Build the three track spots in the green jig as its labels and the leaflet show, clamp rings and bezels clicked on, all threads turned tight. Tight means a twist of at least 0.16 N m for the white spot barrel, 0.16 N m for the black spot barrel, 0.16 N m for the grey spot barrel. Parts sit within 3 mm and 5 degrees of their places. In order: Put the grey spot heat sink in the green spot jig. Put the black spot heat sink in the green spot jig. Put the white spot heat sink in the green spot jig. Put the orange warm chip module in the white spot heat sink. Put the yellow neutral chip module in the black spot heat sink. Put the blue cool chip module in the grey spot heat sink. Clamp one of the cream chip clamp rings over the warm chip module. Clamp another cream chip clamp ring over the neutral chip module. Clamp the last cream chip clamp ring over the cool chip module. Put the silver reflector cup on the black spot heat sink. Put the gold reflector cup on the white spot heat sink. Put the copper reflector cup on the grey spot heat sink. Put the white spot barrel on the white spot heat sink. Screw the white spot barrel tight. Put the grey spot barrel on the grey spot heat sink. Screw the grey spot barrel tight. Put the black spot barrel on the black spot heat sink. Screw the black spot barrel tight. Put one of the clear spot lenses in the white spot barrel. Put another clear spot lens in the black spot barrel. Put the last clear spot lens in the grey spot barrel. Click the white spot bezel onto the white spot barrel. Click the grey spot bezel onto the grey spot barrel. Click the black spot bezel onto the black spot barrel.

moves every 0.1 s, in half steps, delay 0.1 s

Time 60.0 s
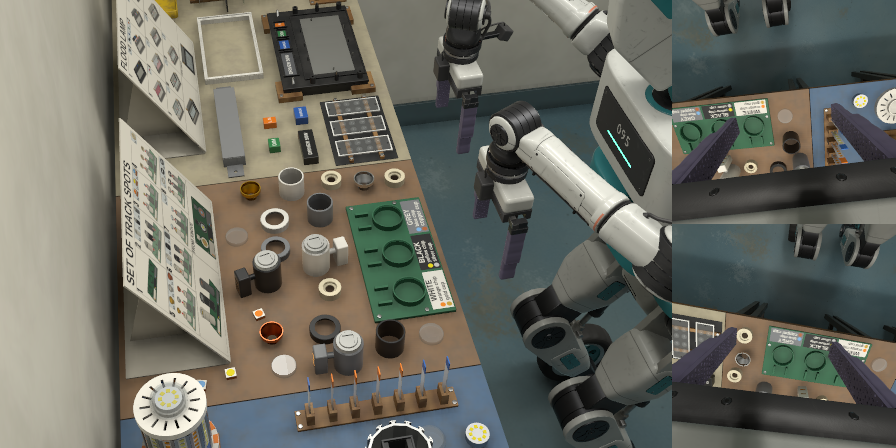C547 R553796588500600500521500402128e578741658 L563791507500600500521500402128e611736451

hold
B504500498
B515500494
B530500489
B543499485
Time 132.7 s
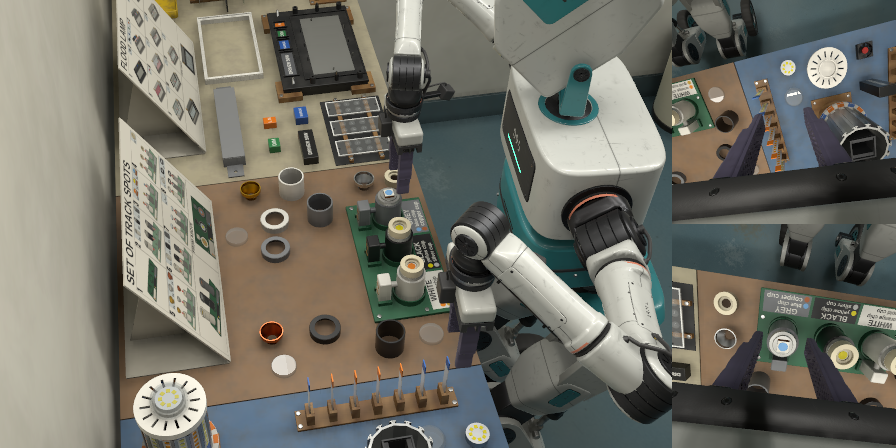C547 R528823582500600499517499402058e540739655 L543790454500600501508501400055e599756416

R502536598e560548580
R502548589e556554567
R501566568e539552547
R500576545e520544528
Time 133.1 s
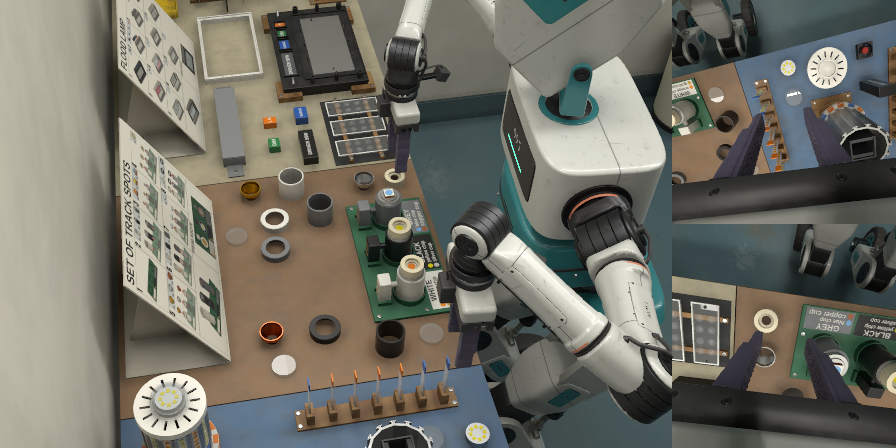C547 R529831603500600499517499402058e554750673 L544790454500600501508501400055e599756416

R500566522e503536515
R500546509e494530504
R499524502
hold
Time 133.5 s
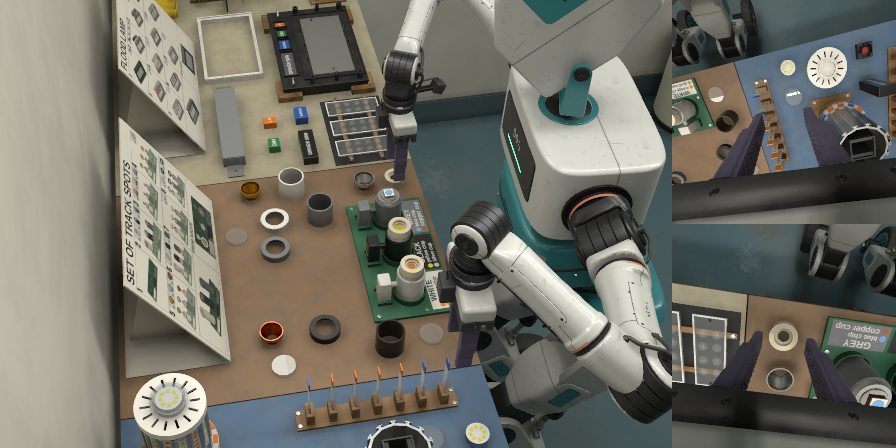C547 R529844609500600500517500402058e556759677 L543789454500600500508500400055e599756416

hold
R500500500
R500502500
R500514500
R502526501
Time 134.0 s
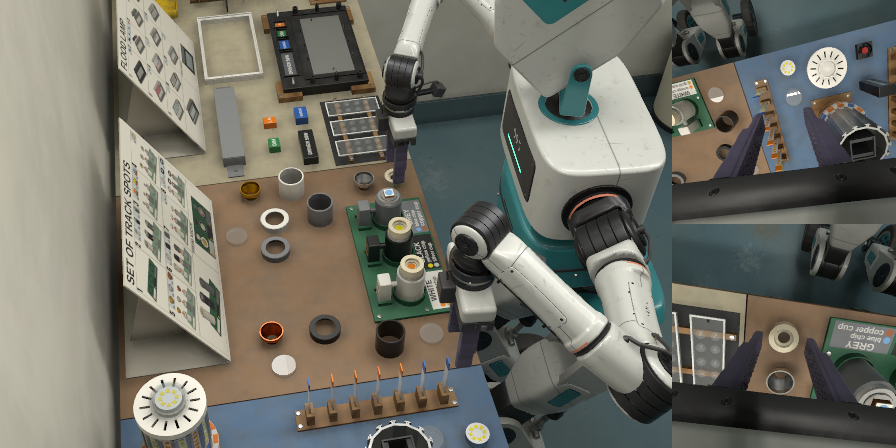C547 R529845609500600500517500401058e555759677 L543790454500600500508500400055e599756416

R502528501
R500524500
R500518500
R500510500
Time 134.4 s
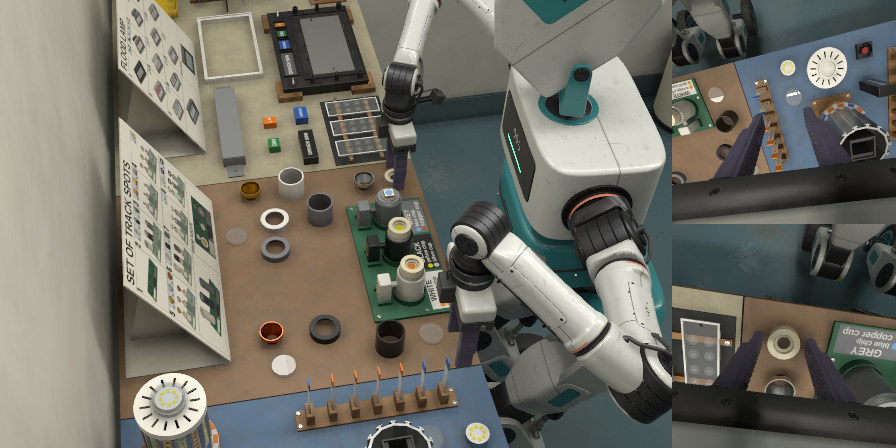C547 R529851609500600500517500401058e554761676 L543790454500600500508500400055e599756416

hold
hold
R498500499500500500476
hold
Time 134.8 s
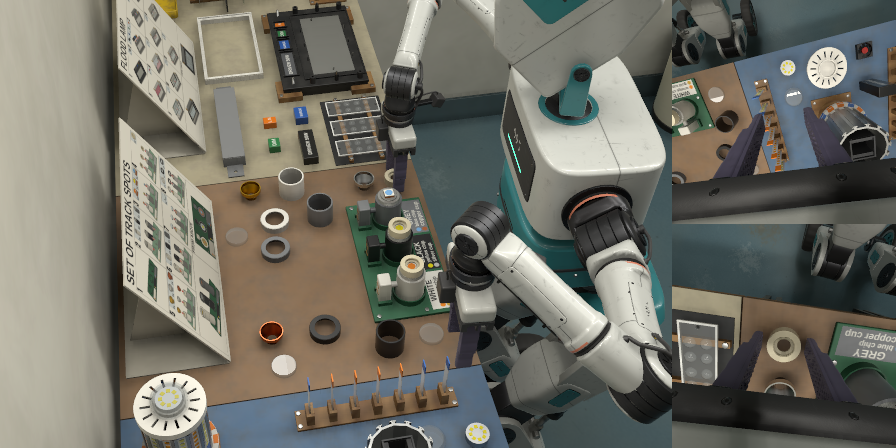C547 R529852609500600500517500401058e554762676 L543790454500600500508500400055e599756416

R500500500
hold
hold
hold
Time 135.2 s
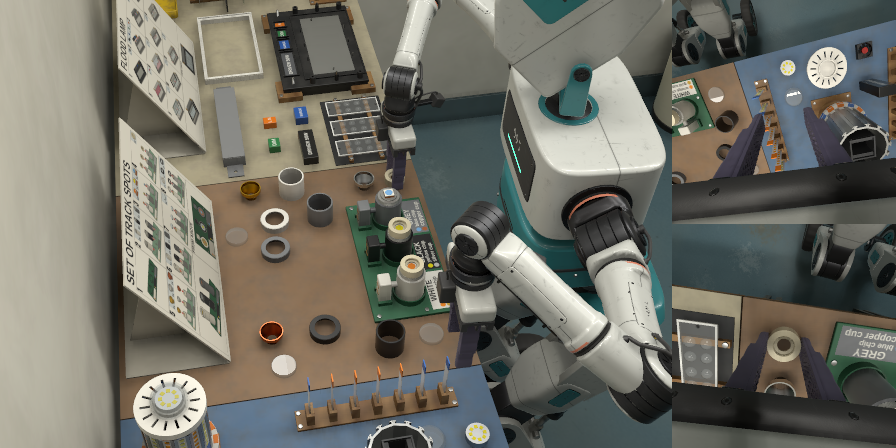C547 R529852609500600500517500401043e553762676 L543790454500600500508500400055e599756416

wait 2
R500482500
R499460497
R497436487
R496420473
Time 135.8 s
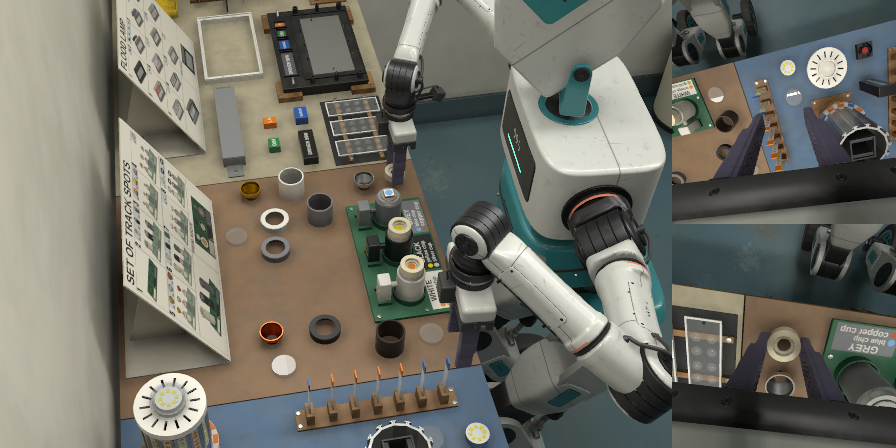C547 R529846609500600500517500401043e555760677 L544790454500600500508500400055e599756416

R494418454e472452468
R490426436e457442451
R486438421e446444434
R484452411e445450427
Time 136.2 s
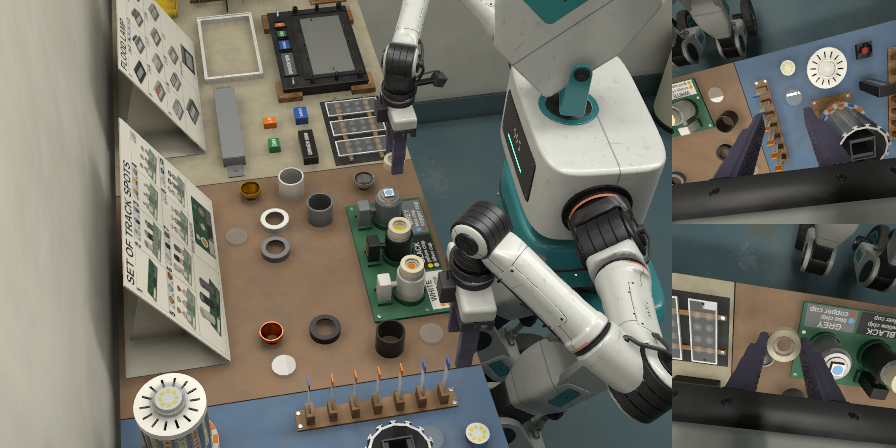C547 R527829598500600501517501401043e549751670 L544790454500600500508500400055e599756416

R484466409
R484480416
R491504446
R497524479
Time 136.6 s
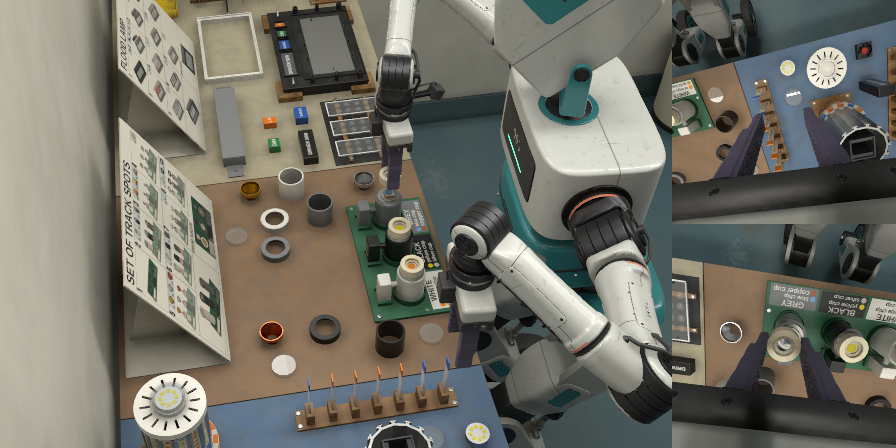C547 R524823579500600501517501402043e537742653 L543790454500600500508500400055e599756416

R497522496
hold
hold
hold
R502512501
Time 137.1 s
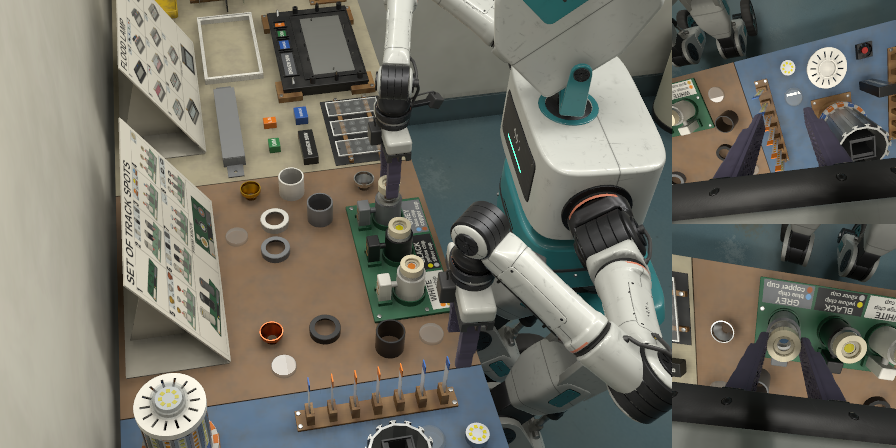C547 R523827578500600500517500401043e535743651 L544790454500600500508500400055e599756416

R502522501
R502524501
R500518500
R500516500
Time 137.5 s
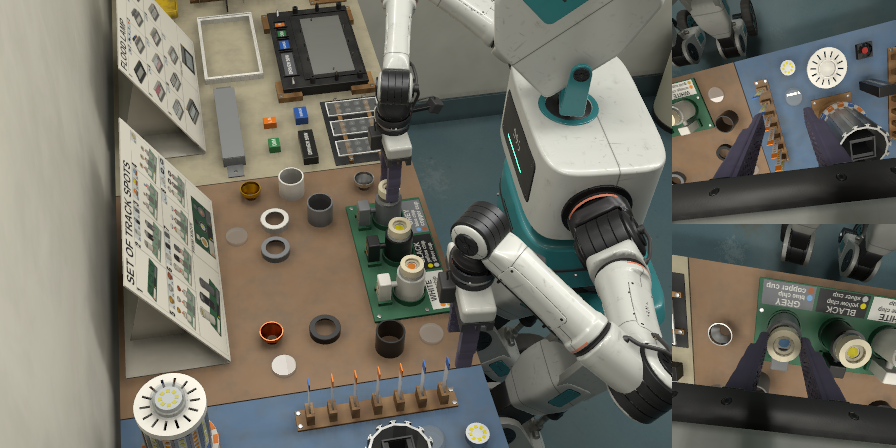C547 R524830578500600500517500401043e534745650 L543790454500600500508500400055e599756416

R500516500
R500518500
R499524502
R500524500
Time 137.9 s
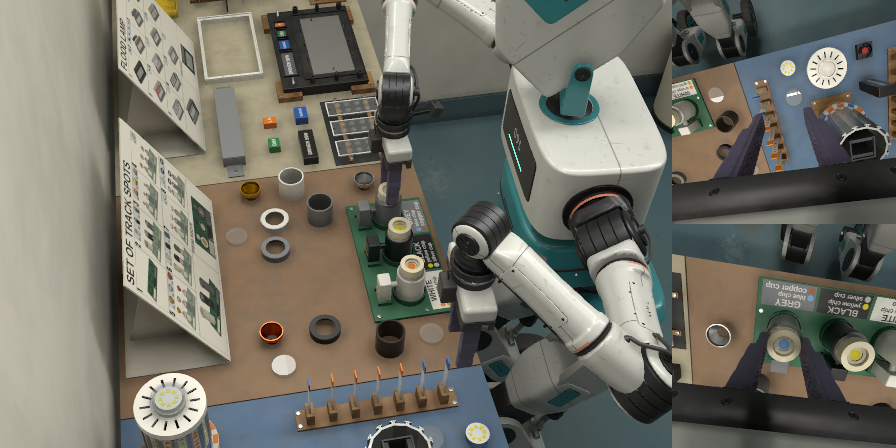C547 R524832578500600500517500401043e534746650 L544789454499600500508500400055e599756416

R500522500e498500499
R500514500
R500506500
R500500500
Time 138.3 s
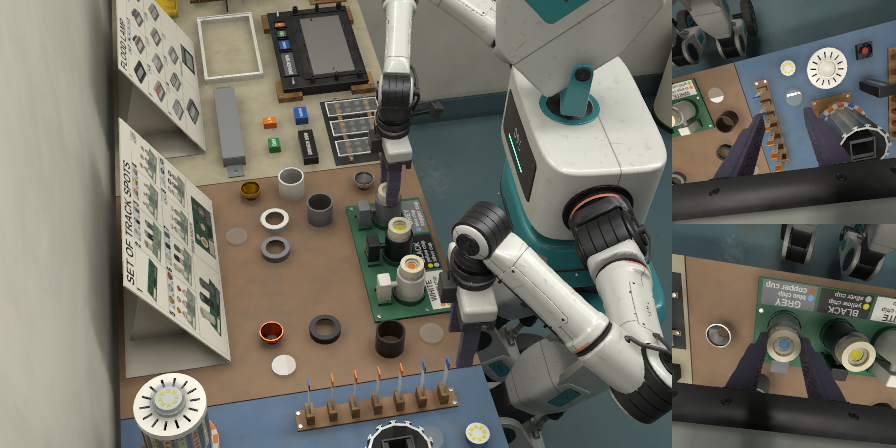C547 R524832578500600500517500401043e534745650 L544790454500600500508500400055e599756416

R500496500
R500494500
hold
hold
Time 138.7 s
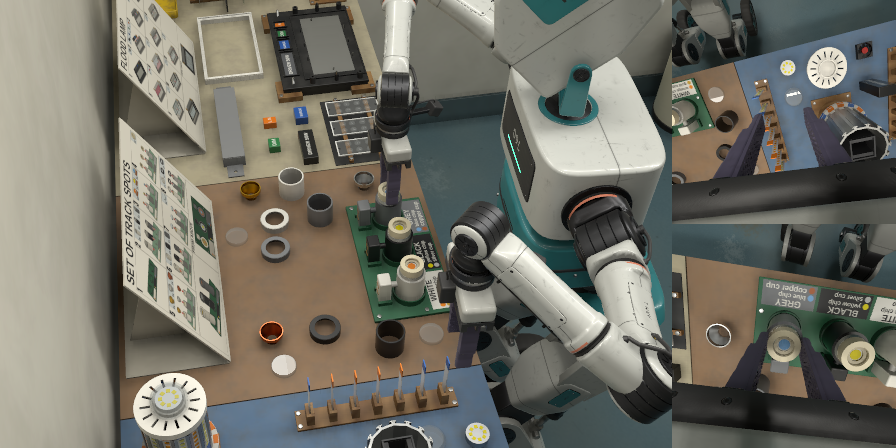C547 R524831578500600500517500402043e534745650 L543790454500600500508500400055e599756416

hold
R500502500
R500506500500500500511
hold
R500502500
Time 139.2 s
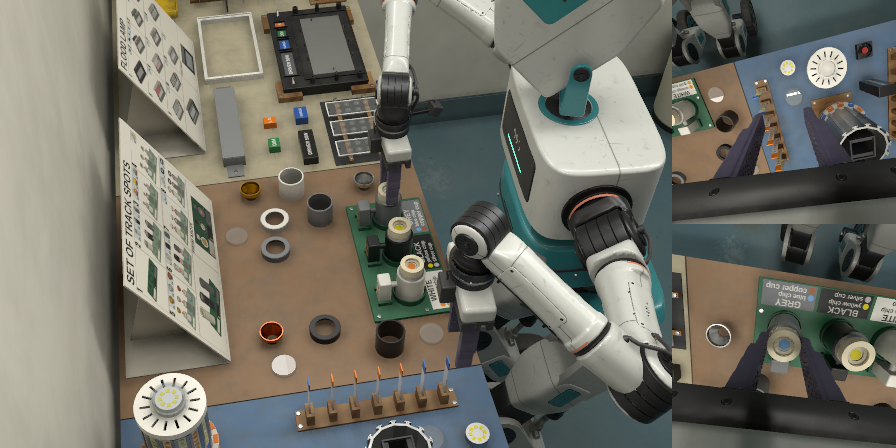C547 R524832578500600500517500401043e534745650 L543790454500600500508500400055e599756416

hold
hold
hold
R500498500
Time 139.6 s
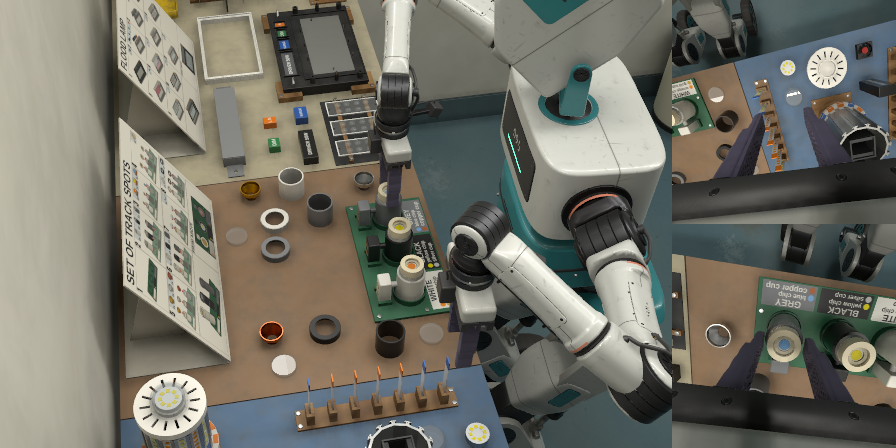C547 R524832578500600500517500401054e534745650 L543790454500600500508500400055e599756416

R500484500
R498468504500500500504
R491458522
R481460546
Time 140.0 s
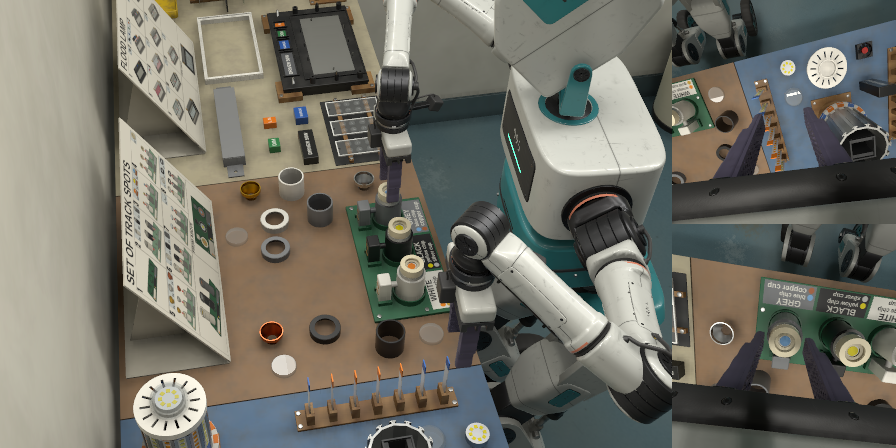C547 R523827579500600500517500402054e535744651 L544790454500600500508500400055e599756416

R470482568
R464510580e539524560
R465534583e537530555
R467548573e530534547
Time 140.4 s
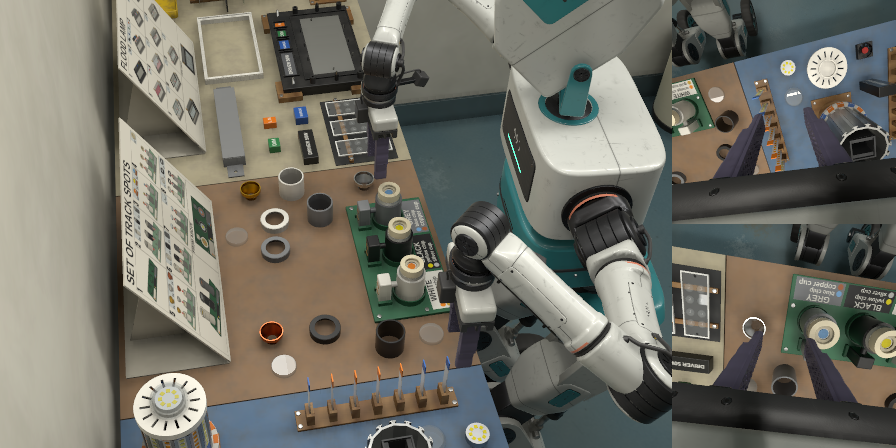C547 R517826594500600500517499402058e542747662 L543790454500600500508500400055e599756416

R476562555e516536531
R484570537e503532515
R491560518
R497542505
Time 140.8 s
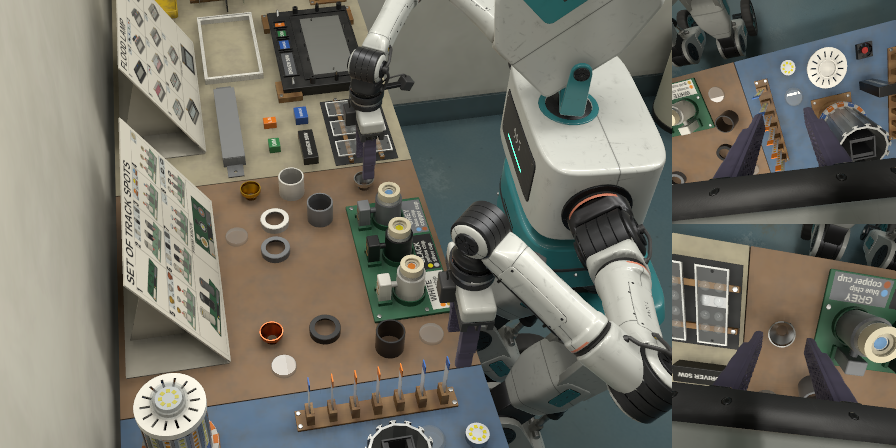C547 R512839605501600500517500402058e546754669 L543790454500600500508500400055e599756416

R500520500
hold
hold
R500512500499500502500
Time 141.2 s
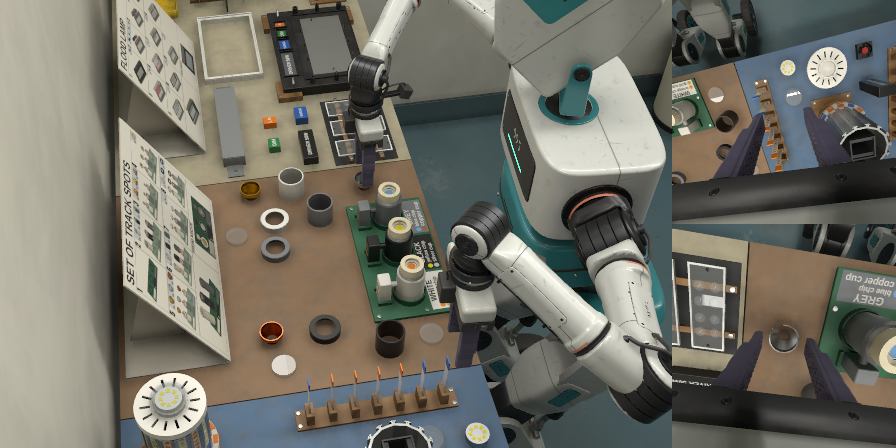C547 R512843605500600500517500402058e546756669 L544790454500600500508500400055e599756416

R500526500
R500530500
R500524500
R500516500
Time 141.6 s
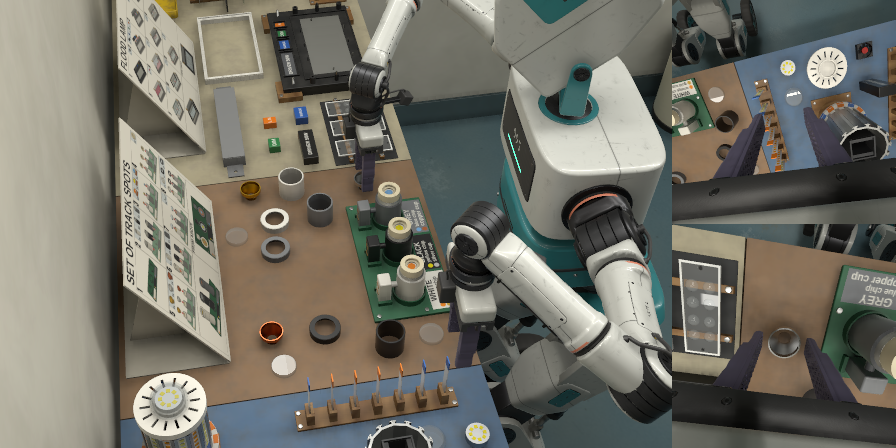C547 R512848605500600500517500402058e545758669 L543790454500600500508500400055e599756416

R500510500
hold
hold
R500500500500500500482
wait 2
